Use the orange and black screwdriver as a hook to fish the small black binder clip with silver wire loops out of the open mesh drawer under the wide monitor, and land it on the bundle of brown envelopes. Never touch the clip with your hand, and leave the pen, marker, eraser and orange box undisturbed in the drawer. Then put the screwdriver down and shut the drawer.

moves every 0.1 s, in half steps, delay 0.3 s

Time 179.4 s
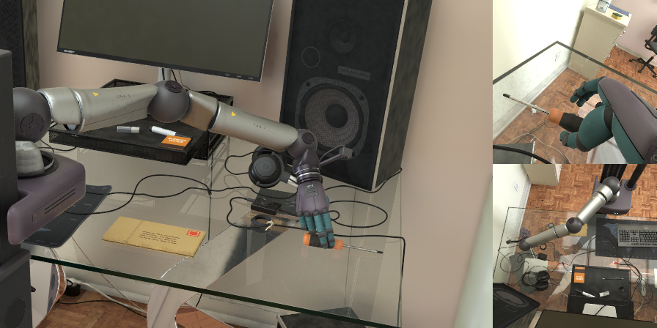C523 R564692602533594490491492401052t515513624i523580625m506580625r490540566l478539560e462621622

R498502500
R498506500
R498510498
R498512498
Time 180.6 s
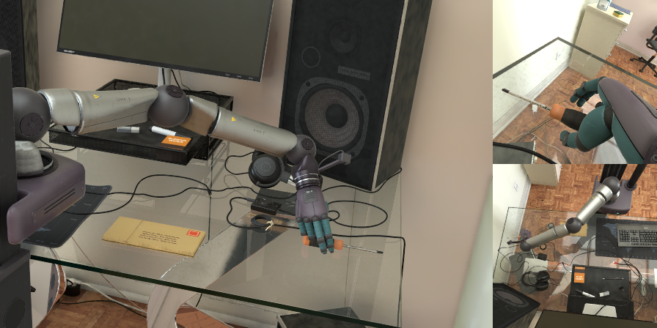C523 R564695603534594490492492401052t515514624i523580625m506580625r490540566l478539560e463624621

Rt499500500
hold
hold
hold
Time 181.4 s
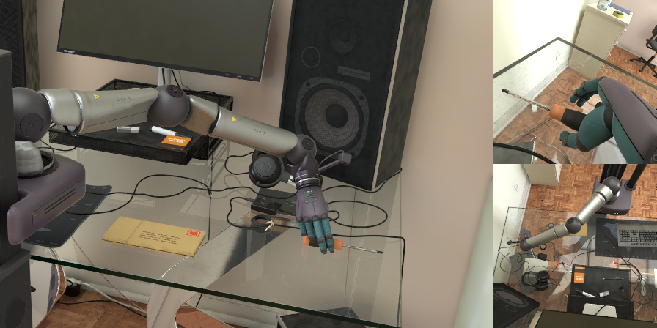C523 R564695602533594490491492401052t515513624i523580625m506580625r490540566l478539560e463624621

hold
Rt501500499
hold
Rt500504499i500495500m500495500
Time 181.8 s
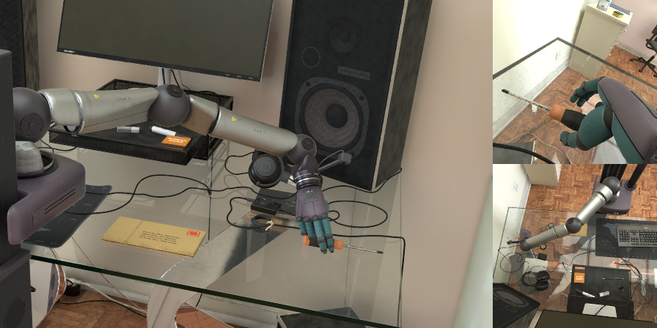C523 R564695602533594490491492401052t514513625i523580625m506580625r490540566l478539560e463623621

Rt500505500
Rm500495500
Rt500504500i500495500m500495500
Rt500504500i500495500m500495500
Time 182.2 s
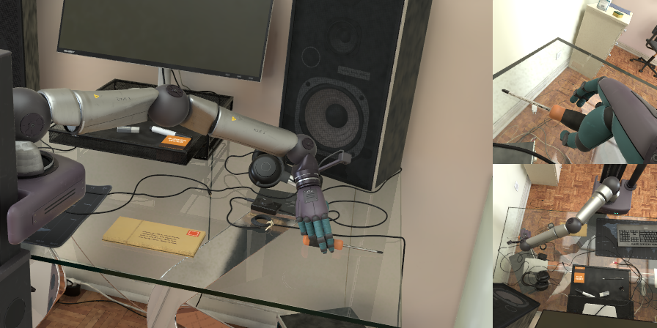C523 R564695602533594490491492401048t515515624i523577625m506578625r490540566l478539560e463623621

Ri500495500m500495500
Rt500504500i500495500m500495500
Rt500504500i500495500m500495500
Rt500504500i500495500m500495500
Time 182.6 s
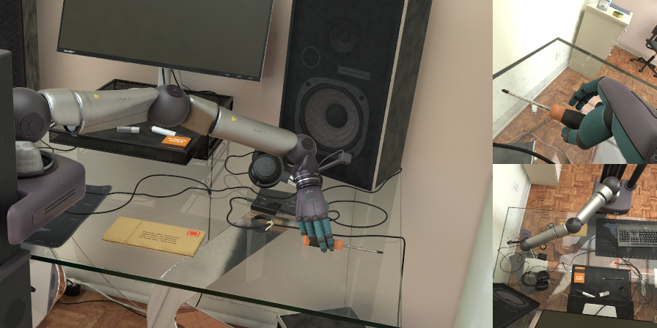C523 R564695602533594490491492401037t515520624i523571625m506572625r490540566l478539560e463624621

Rt500504500i500495500m500495500
Rt500499500i500495500m500498500
Ri500495500m500501500
Rt500502500i500499500m500499500
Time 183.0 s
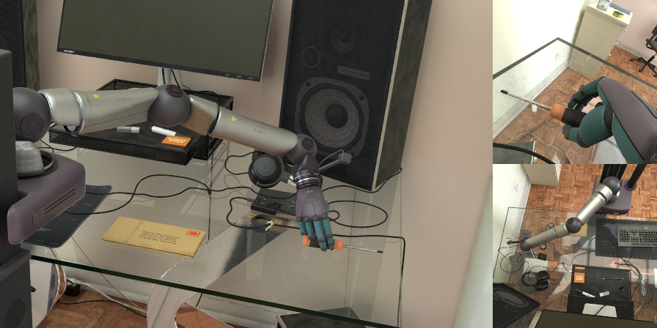C523 R564695602533594490491492401028t515524624i523565625m506567625r490540566l478539560e463624621

Rt501515497i499496499m500493498r500500498l501500499
Rt502526493i499492497m499488496r500500497l501500497
Rt503530490i498487495m499486494
Rr500500497
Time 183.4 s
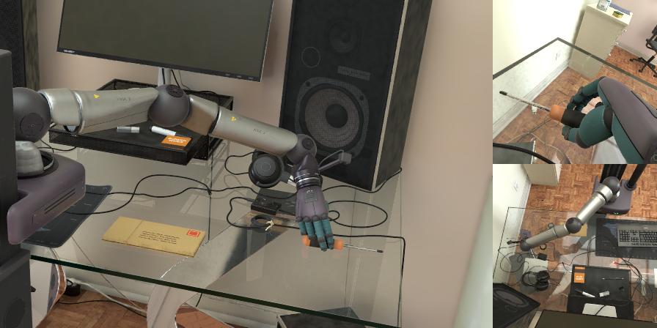C523 R564695602533594490491492401027t515523625i524563626m506566626r490540566l478539560e463623621

Ri498485495m500485494r500500497l501501497
hold
Rr500500497
Ri498486495r500501497l500500498
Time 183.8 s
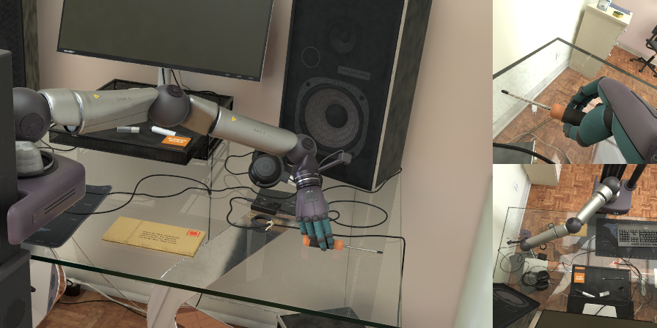C523 R564695602533594490491492401023t516526624i523563625m506565625r490540563l479539557e463624621

hold
Rr500501497l500500498
hold
hold
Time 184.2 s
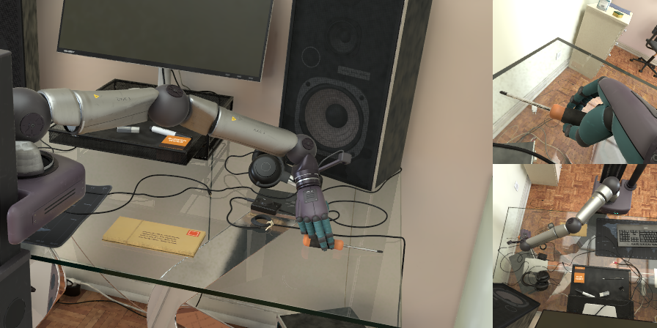C523 R564695602533594490491492401023t516526624i524562625m507565626r490540559l479540554e463624621

Rr500501499l500501499
hold
hold
R498486500r499501499l500501499
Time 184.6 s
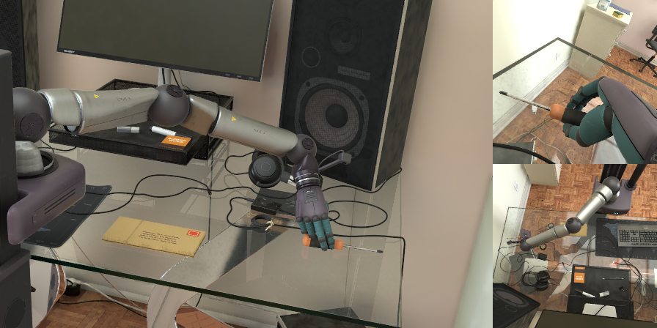C523 R564695602533594490491492401023t516526624i524562625m507565626r490541557l479540552e463624621

R496472501
R494450503500498500500
R489432508500494498500
R475418526500482498500
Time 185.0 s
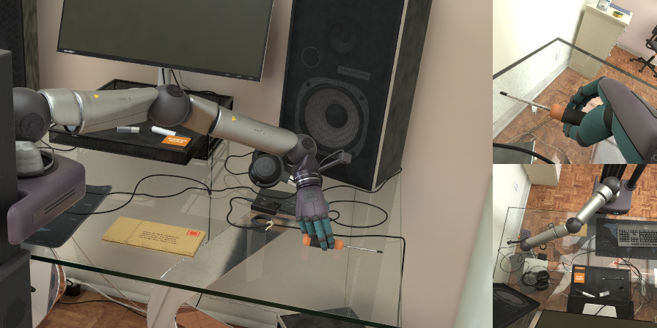C523 R564694602533594490491492401023t516526624i524562625m507565626r490542556l478541551e463623621

R455412544501468496500
R434404567501452496500
R418398582501442496500
R409394589501436496500
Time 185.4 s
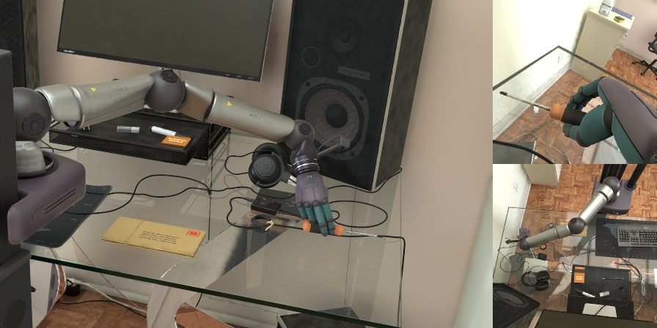C523 R562684605534594492497492400023t516526624i524562625m507565626r490542556l478542551e459616625

R407396591501434496500
R401406592499432494500
R398422594497430494500
R388444596491426493500
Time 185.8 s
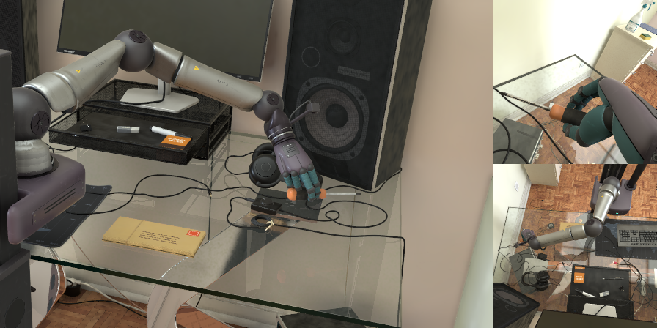C523 R550668618537593505528493404023t516526624i524562625m507565626r490542556l478542551e439598639

R378466599489424493500
R370482600485420494500
R368492600485420492500
R366498599485418492500
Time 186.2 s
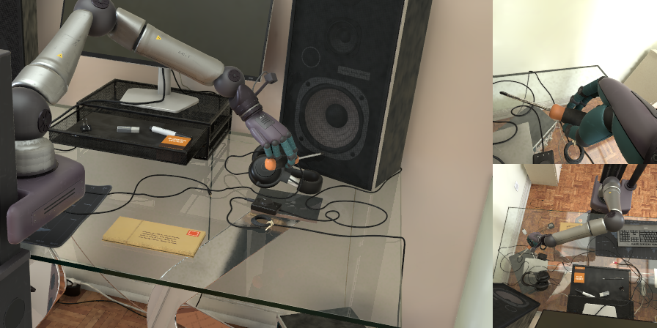C523 R533656634536592517563490423023t516526624i524562625m507565626r490542556l478542551e417579641

R364500599485418492500
R364500597485418492500
R361498593487418494500
R361498589487416496500
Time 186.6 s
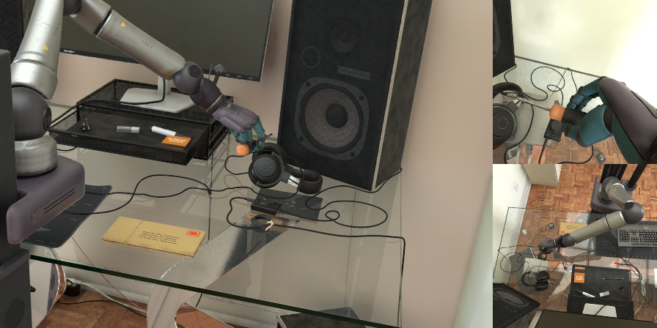C523 R512654651530592524589481459023t516526624i524562625m507565626r490542556l478542551e398568638

R358498585488416498500
R358498585486416498500
R356498584486416500500
R356498582484418502500
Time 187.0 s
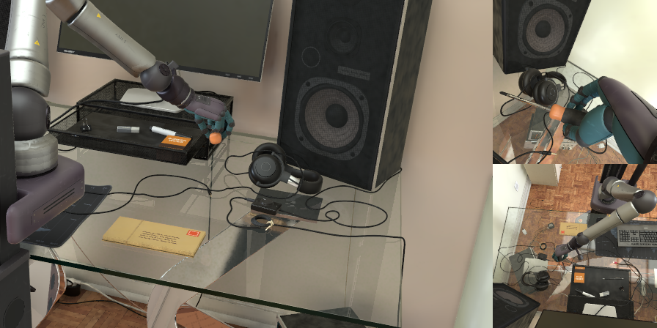C523 R489654667521593529597476505023t516526624i524562625m507565626r490542556l478542551e386559630

R359498577485422506500
R374498565483432510500
R390496555483442512500e589458438
R403494547484450514500e603468444
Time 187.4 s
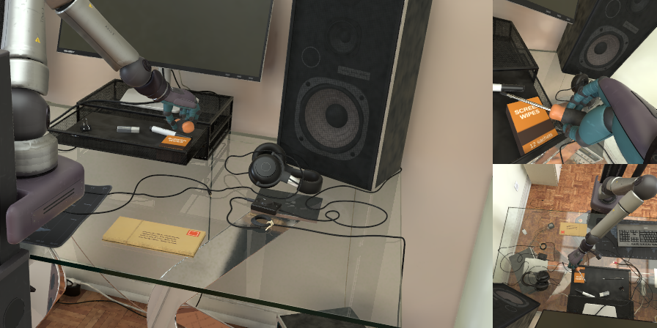C523 R465655680508596527584479550023t516526624i524562625m507565626r490542556l478542551e387549620

R412496548483456512500
R416498554485460512500
R429504560487468510500e610516489
R442512566491478509500e579530516
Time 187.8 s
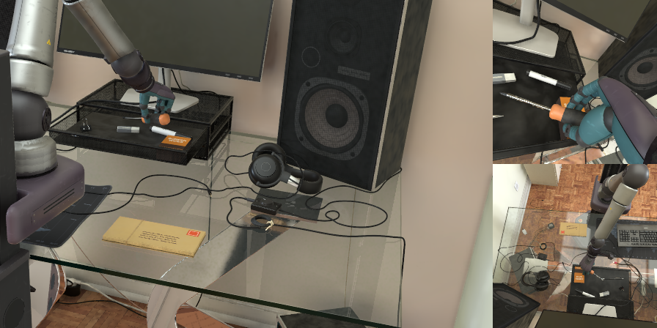C523 R445655689494598518564490577023t516526624i524562625m507565626r490542556l478542551e399542610

R457522572495486507500e542538543
R466530575e518542558
R476530566e504540558
R485524552
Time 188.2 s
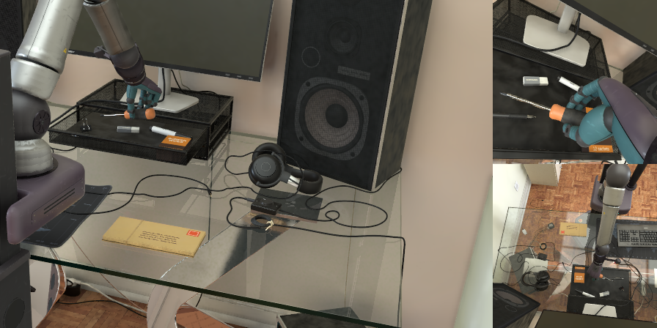C523 R434657699487599509550498587023t516526624i524562625m507565626r490542556l478542551e415543607

R492514531
Rt504528490m498484493r500501500
hold
hold
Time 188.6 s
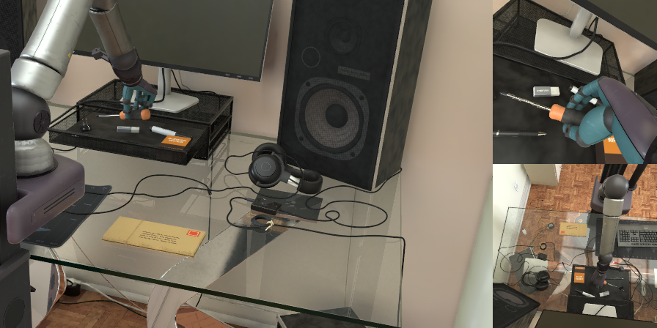C523 R430661710486599508548500588023t516526624i524562625m507565626r490542556l478542551e418549616

hold
hold
R502500498
R504500497
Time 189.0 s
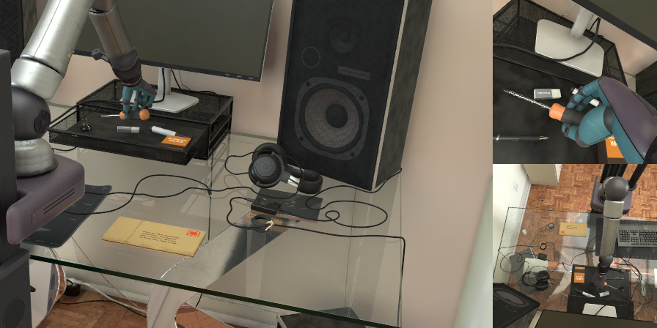C523 R430662711486599508548500588022t517526624i524562626m506564625r490543556l478542551e417550618

hold
Rt501528491m500486494
hold
hold
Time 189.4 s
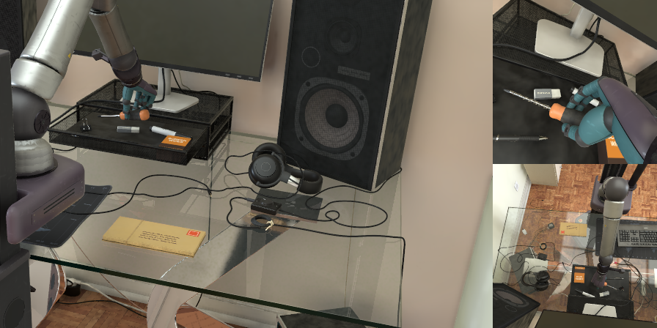C523 R430662711486599508548500588022t517526624i524562626m506564625r490543556l478542551e417550618

R499506504500496500500
R498516512500492502500
R495528523500488502500
R494536529501484504500
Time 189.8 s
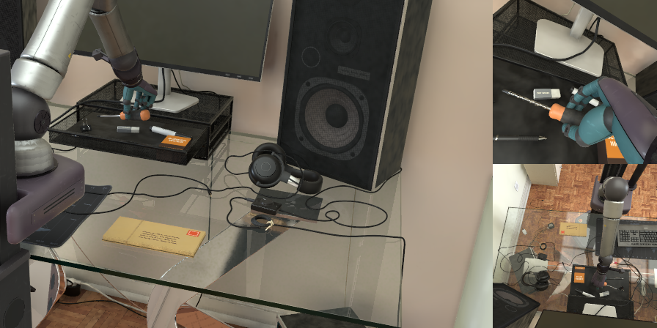C523 R430662711486599508548500588023t517526624i524562625m507564625r490543556l478542551e417550618

R490540532501482504500
R492540529501484504500
R495534521502488502500
R496528513t501529490
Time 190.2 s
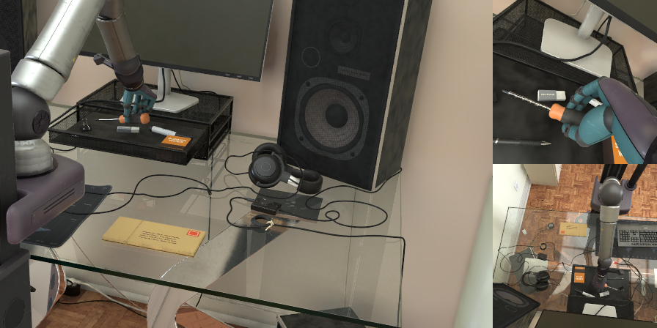C523 R429667715484598507542500591023t517526624i524562625m507564625r490543556l478542551e422554620

R499522504
R498518500500498500500
R500512500
hold
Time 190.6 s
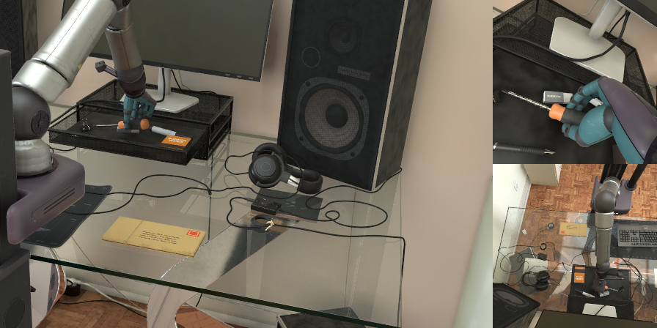C523 R428673718483598506536500593023t516526624i524562625m507564625r490543556l478542551e428561624

hold
hold
hold
R501494496500502502500
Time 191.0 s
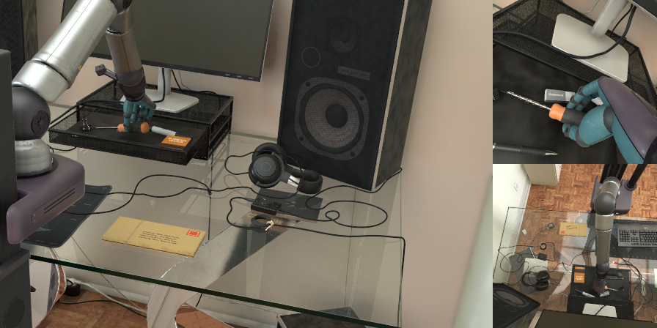C523 R428675719483598506535501594023t516526624i524562625m507564625r490543556l478542551e428562625

R499490496502504502500
R496488497503504504500
R488490500503504504500
R480494505
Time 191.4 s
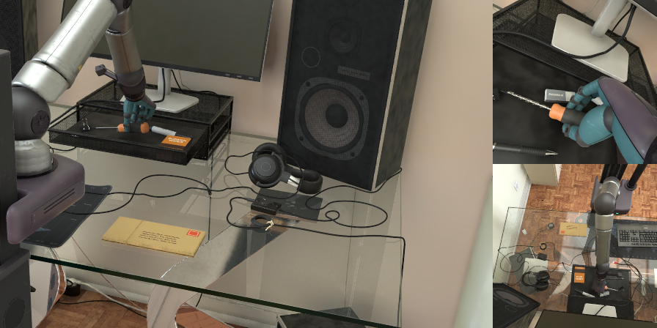C523 R428675719482598506535501594023t516526624i524562625m507564625r490543556l478542551e428562625

R475498507502500502500
R478500505502494502500
R486500502501488504500
R497502496501480504500
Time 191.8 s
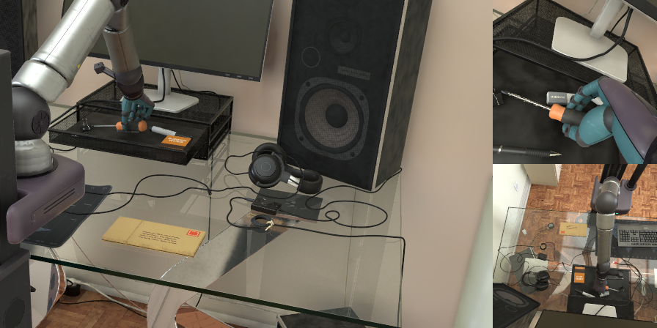C523 R426673719481598508537500593023t516526624i524562625m507564625r490543556l478542551e427561625

R509502493501474504500
R513500490502472502500
R513498490502472502500
R511496494502480502500
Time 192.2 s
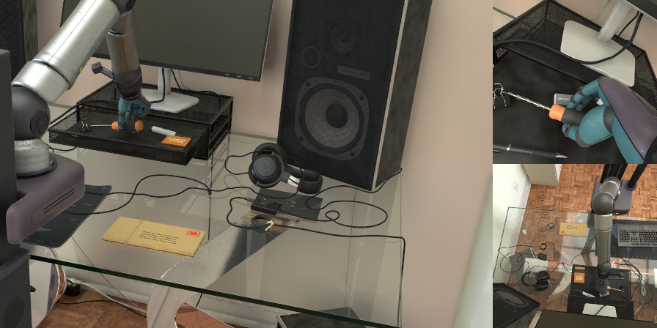C523 R423674720479598506531501595023t516526624i524562625m507564625r490543556l478542551e430563625

R514498496500488502500
R520498497
R526498497
R531498494
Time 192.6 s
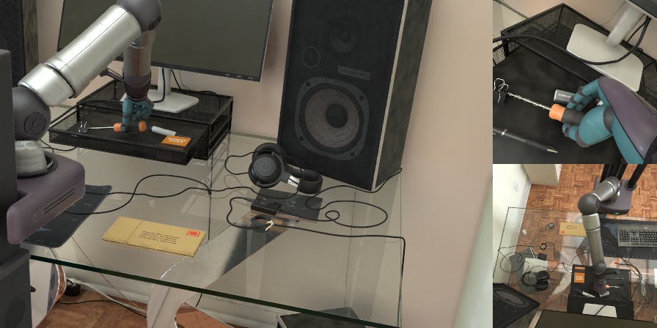C523 R425674719477597504517500599023t516526624i524562625m507564625r490543556l478542551e445570620

R533498492
R525498489
R514500486
R504500485
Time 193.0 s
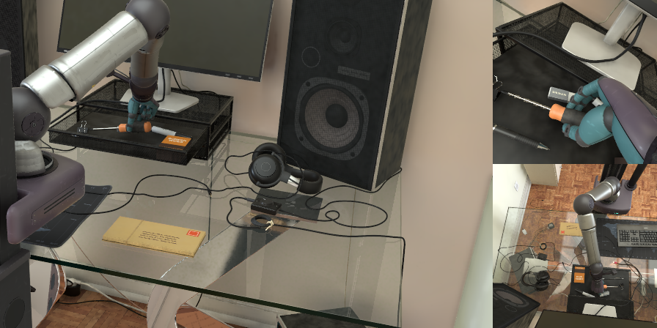C523 R429674718477597503516500599023t516526624i524562625m507564625r490543556l478542551e450573618

R500500486t500528490
R498500488
hold
hold
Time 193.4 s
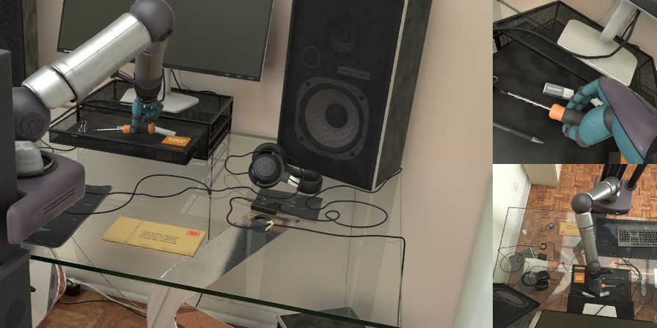C523 R432674717477597503516500599023t516526624i524562625m507564625r490543556l478542551e453573615

hold
R498498502
R495498505500498500500
R493498509
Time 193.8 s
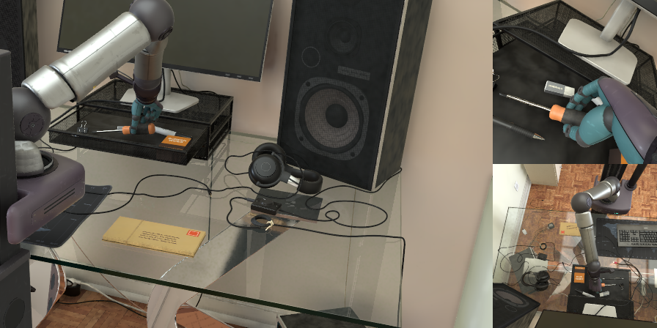C523 R432674715477597503516500599022t515526624i524562625m507564626r490543556l478542551e453573615

R491500511502496502500t503528490
R489500511
R489500510
R489498506
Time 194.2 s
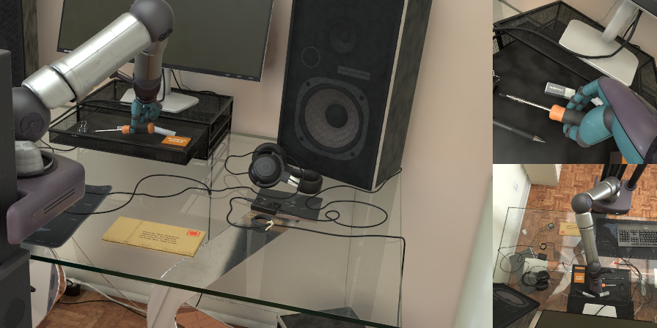C523 R431674717477597503515500599022t515526624i524562625m507564626r490543556l478542551e453573615

R486498502e501506506
R486500500500500502500e501506504
R484500500
R484502498
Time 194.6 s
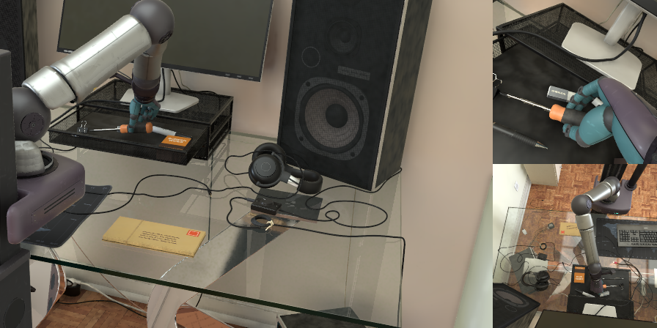C523 R429675718476597504514500599022t515526624i524562625m507564626r490543556l478542551e453575617

R484500498
R484500498
R488500498500500502500
R492502497
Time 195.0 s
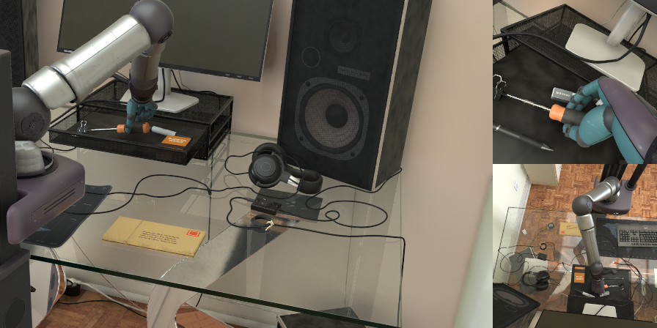C523 R427675718475597504514500599022t515526624i524562625m507564626r490543556l478542551e452575617

hold
R498500498
hold
hold
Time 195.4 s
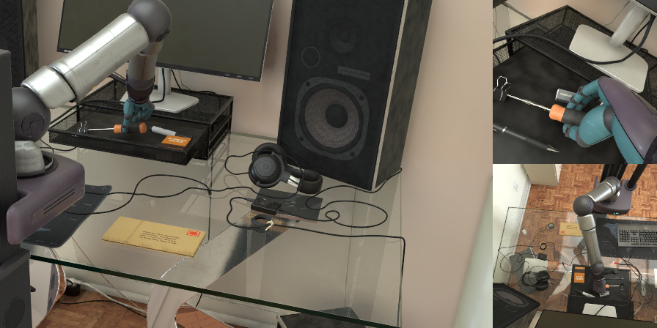C523 R425675719475597504514500599022t515526624i524562625m507564626r490543556l478542551e451574618

hold
R498498498
R496498499
R492498497502502500500
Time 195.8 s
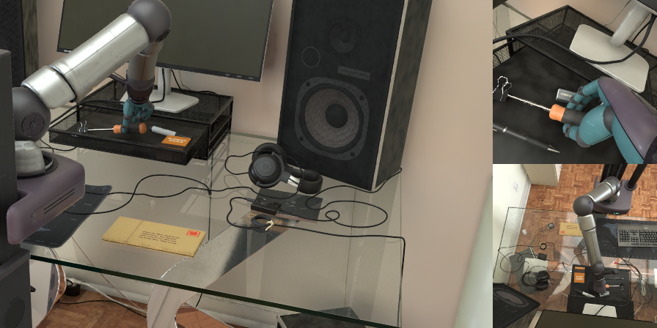C523 R425676719474597504514500599022t515526624i524562625m507564626r490543556l478542551e451575618

R488498498502504500500
R483498496
R484498498500504500500
R486498498500504500500t504528490
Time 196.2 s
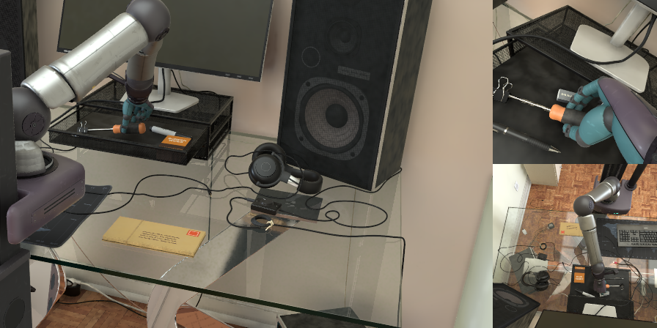C523 R424676719475597504514500599022t515526624i524562625m507564626r490543556l478542551e450574619

R486496498500504500500
R485498496500504500500
R483498496500504500500
R485498496500504500500
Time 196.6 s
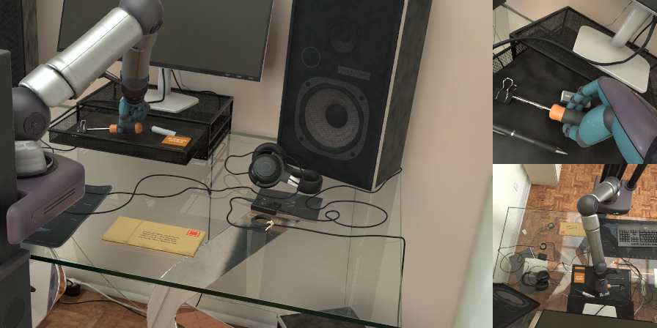C523 R422676719475597505516499599022t516526624i524562625m507564625r490543556l478542551e446571620

R486498498500504500500
R486498498500504500500
R486498498500504500500
R484498498500504500500
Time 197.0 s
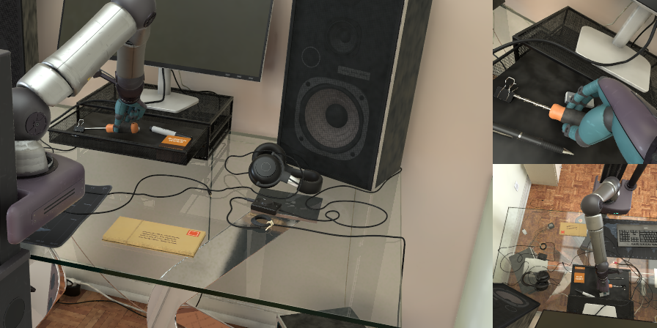C523 R419676718475597505519499598022t516526624i524562625m507564625r490543556l478542551e442569622

R485498496500504500500
R483498496500504500500
R485498496500504500500
R486498498500504500500
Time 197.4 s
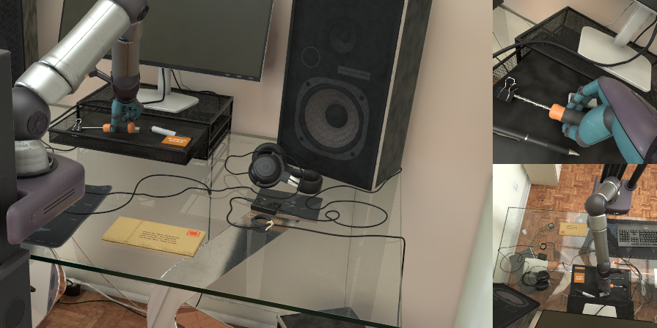C523 R417676718475597506521499598022t516526624i524562625m507564625r490543556l478542551e437567623

R488498498
R492500497500502500500
R494498497
hold
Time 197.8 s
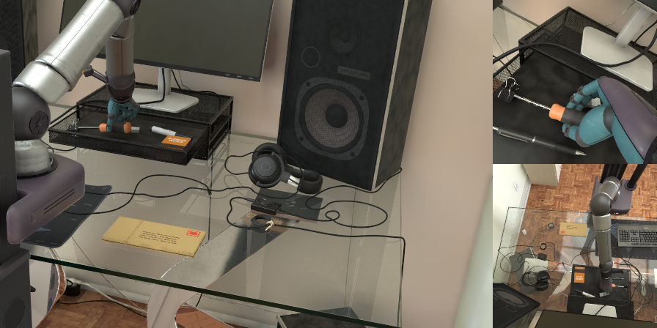C523 R414676718475597506523500597022t516526624i524562625m507564625r490543556l478542551e433564625

Rt502528490
hold
hold
R502500498500500502500
